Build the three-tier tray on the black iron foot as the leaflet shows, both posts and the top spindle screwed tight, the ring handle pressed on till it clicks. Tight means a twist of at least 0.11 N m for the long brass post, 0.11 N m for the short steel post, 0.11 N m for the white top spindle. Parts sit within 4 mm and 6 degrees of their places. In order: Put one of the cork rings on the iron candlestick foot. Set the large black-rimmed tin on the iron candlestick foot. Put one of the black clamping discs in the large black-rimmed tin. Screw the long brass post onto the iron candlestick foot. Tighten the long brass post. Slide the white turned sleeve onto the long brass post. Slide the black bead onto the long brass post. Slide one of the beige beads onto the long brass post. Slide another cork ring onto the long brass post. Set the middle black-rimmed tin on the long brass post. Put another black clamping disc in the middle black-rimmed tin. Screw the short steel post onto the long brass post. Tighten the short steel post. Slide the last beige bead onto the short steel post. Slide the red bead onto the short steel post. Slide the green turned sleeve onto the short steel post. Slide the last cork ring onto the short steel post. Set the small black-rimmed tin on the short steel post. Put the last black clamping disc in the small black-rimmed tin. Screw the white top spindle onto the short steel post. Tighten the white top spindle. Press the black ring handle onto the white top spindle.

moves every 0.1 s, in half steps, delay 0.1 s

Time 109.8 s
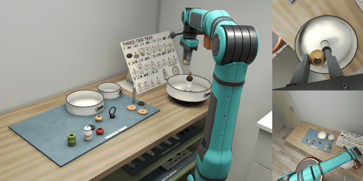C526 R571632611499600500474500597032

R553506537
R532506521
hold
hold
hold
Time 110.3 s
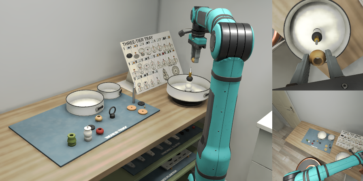C526 R582632619500600500474500597032

hold
R490508494
R480518493
R475534491
R475544491
R483554494
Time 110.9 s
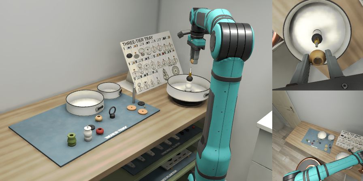C526 R580634618500600500474500597032

R490556494
R496548497
R499538498
R499532498
R499530498
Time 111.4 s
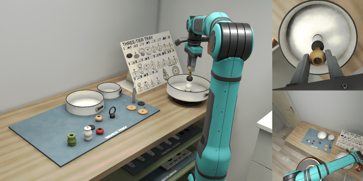C526 R578644618500600500474500597032

R499534498
R499536498
R501528497
hold
hold
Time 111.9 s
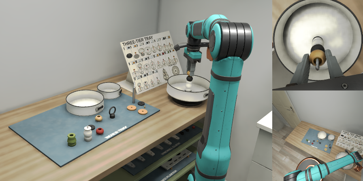C526 R578651618500600500474500597032

R501500497
hold
hold
R499498498500500500513
hold
hold
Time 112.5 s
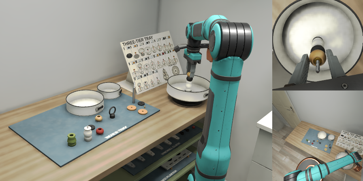C526 R578652618500600500474500597044

hold
R499486498
R499468498
R497438495
R491408491
R482396485
